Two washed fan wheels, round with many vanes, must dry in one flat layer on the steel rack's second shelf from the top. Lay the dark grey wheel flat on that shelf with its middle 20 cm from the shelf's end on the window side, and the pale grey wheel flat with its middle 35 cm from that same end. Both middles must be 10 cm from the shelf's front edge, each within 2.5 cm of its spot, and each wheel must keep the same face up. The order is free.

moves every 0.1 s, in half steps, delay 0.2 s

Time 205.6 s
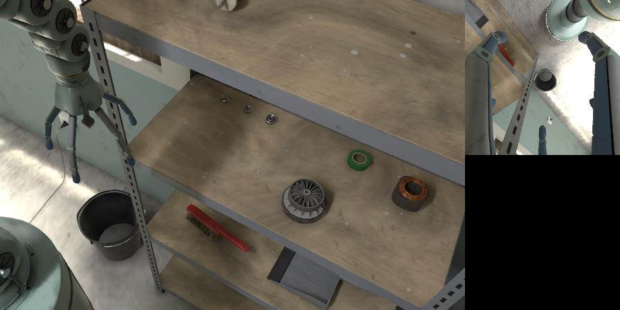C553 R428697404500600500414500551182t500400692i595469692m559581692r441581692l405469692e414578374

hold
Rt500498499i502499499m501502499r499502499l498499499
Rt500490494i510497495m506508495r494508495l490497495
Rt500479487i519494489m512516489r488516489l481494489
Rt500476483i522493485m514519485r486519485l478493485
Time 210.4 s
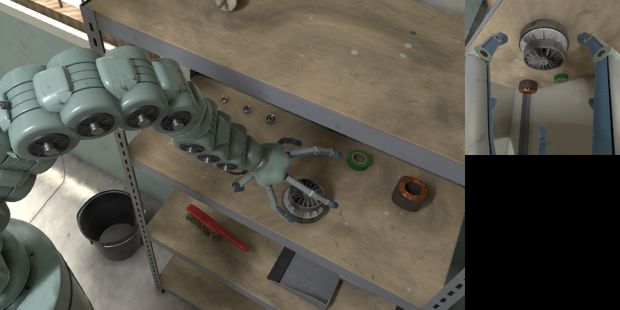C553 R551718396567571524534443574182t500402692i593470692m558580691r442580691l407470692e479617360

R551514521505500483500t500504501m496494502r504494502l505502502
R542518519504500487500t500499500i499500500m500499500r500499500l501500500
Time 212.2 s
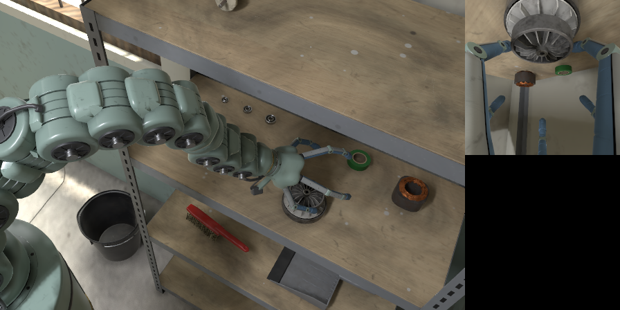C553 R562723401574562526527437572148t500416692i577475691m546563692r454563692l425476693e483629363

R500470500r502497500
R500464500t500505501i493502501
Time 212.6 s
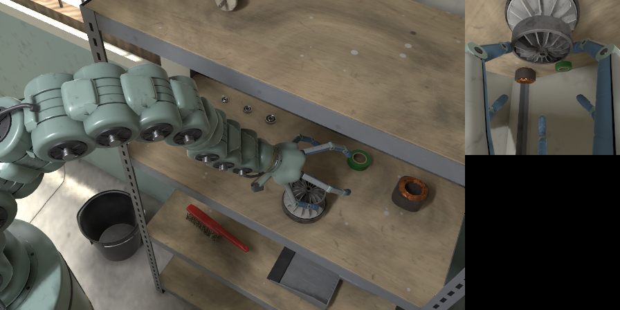C553 R562717401574562526527436572140t500418692i576475691m543559692r457559692l430477692e482624363

hold
hold
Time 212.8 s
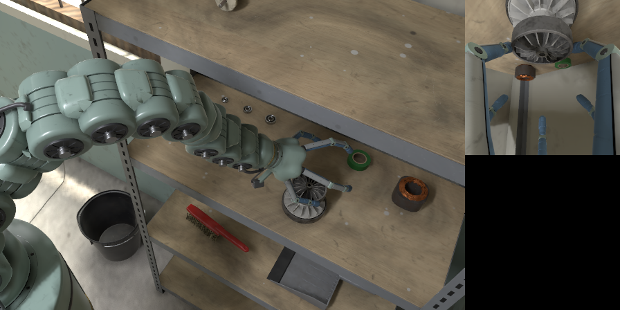C553 R562715401574562526527437572140t500418692i576475691m543559692r457559692l430477692e482622362

R498500502
R484502511500498500500
R463504521502496500500
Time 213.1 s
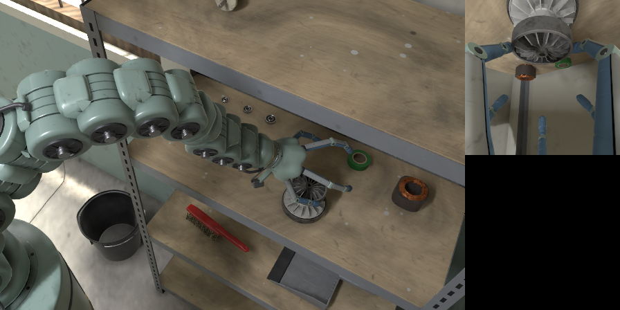C553 R562715401574562526527437572140t500418692i576475691m543559692r457559692l430477692e482622362

R443508533502494500500
R432508539500494500500
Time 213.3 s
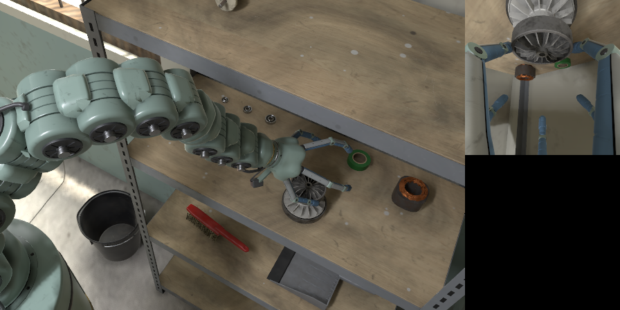C553 R561715402574562526527437573140t500418692i576475691m543559692r457559692l430477692e481622363

R417510548500492500500
R410512551500492500500
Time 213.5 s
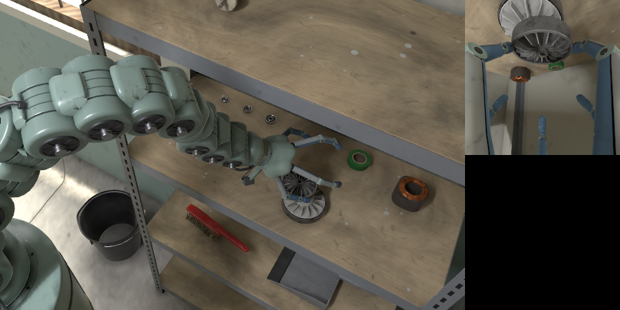C553 R555716405574561528525436573140t500418692i576475691m543559692r457559692l430477692e479622364

R408512552500492500500
R406516552498492500500
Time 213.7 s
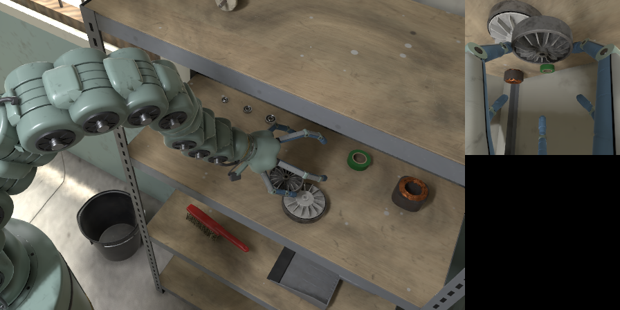C553 R544717412573561531522436573140t500418692i576475691m543559692r457559692l430477692e472622370

R408514554500492500500
R404514552500490500500
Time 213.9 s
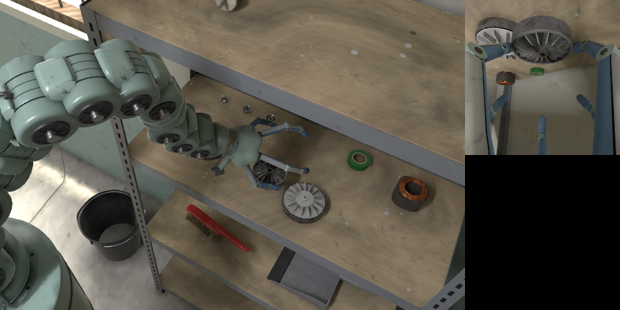C553 R536719416572561533521436574140t500418692i576475691m543559692r457559692l430477692e470622372

R406512552500490500500
R408512552500492502500
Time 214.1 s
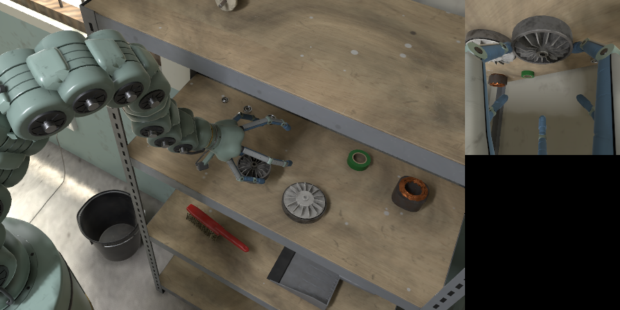C553 R524720423571561535518436575140t500418692i576475691m543559692r457559692l430477692e461623380

R408514552500492502500
R410516549500492500500
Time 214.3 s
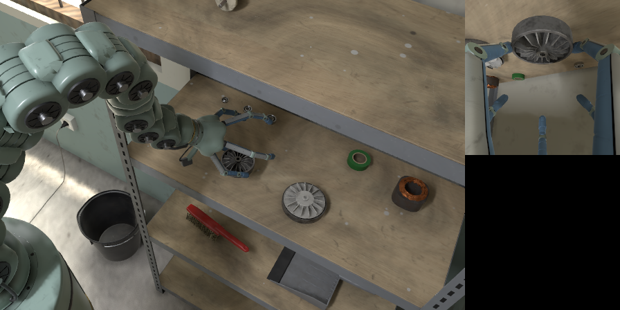C553 R513722429570561538515436575140t500418692i576475691m543559692r457559692l430477692e455623386

R421524543500492500500e460526528
R436534536500492500500
